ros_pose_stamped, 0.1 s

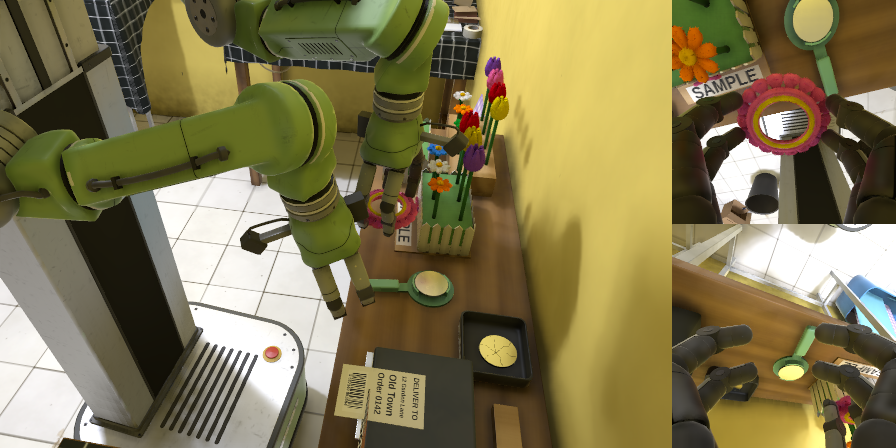R 377 -88 836, 19 17 -97, -52 85 5, 48, tips 18 -32 131, 18 32 130, -18 32 131, -18 -32 130. L 407 41 867, 0 1 -100, -18 -98 -1, 71, tips 18 43 147, 18 -43 146, -18 -45 147, -18 45 147. Base. Camera 479 -494 1313, -20 71 -67, 96 27 0
right_pose: {position: {x: 0.3773, y: -0.0878, z: 0.8364}, orientation: {x: -0.264, y: 0.956, z: 0.058, w: 0.117}}
right_gripper: {position: 0.0475}
right_thumb: {thumb_x: 0.0184, thumb_y: -0.0317, thumb_z: 0.1309}
right_index: {index_x: 0.0184, index_y: 0.0318, index_z: 0.1304}
right_middle: {middle_x: -0.0184, middle_y: 0.0320, middle_z: 0.1308}
right_ring: {ring_x: -0.0184, ring_y: -0.0318, ring_z: 0.1304}
left_pose: {position: {x: 0.4074, y: 0.0412, z: 0.8667}, orientation: {x: -0.996, y: 0.090, z: 0.000, w: 0.003}}
left_gripper: {position: 0.0707}
left_thumb: {thumb_x: 0.0184, thumb_y: 0.0432, thumb_z: 0.1466}
left_index: {index_x: 0.0184, index_y: -0.0435, index_z: 0.1465}
left_middle: {middle_x: -0.0184, middle_y: -0.0448, middle_z: 0.1466}
left_ring: {ring_x: -0.0184, ring_y: 0.0447, ring_z: 0.1465}
base: {forward: 0.0000, left: 0.0000, turn_left: 0.000}

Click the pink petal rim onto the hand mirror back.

right_pose: {position: {x: 0.3746, y: -0.0910, z: 0.8370}, orientation: {x: -0.268, y: 0.954, z: 0.058, w: 0.120}}
right_gripper: {position: 0.0473}
right_index: {index_x: 0.0184, index_y: 0.0321, index_z: 0.1305}
right_middle: {middle_x: -0.0184, middle_y: 0.0318, middle_z: 0.1307}
left_pose: {position: {x: 0.4303, y: -0.0018, z: 0.8583}, orientation: {x: -0.994, y: 0.107, z: -0.001, w: -0.001}}
left_gripper: {position: 0.0557}
left_thumb: {thumb_x: 0.0174, thumb_y: 0.0121, thumb_z: 0.1405}
left_index: {index_x: 0.0214, index_y: 0.0014, index_z: 0.1335}
left_middle: {middle_x: -0.0154, middle_y: 0.0022, middle_z: 0.1326}
left_ring: {ring_x: -0.0154, ring_y: -0.0013, ring_z: 0.1325}
base: {forward: -0.0001, left: 0.0000, turn_left: 0.000}
